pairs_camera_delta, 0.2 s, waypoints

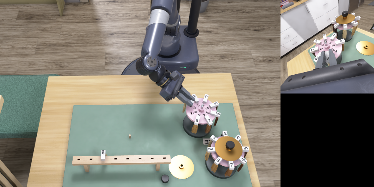R 194 29 1206, 76 61 23, -42 73 -55, 14. Base. Camera 1144, 0 -60 -80

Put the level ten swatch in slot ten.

position x=-1 y=+2 z=+1 rotation rx=+0.0 ry=+0.4 rz=+0.4 grip=-4 | base forward=+0 left=+0 turn_left=+0.0
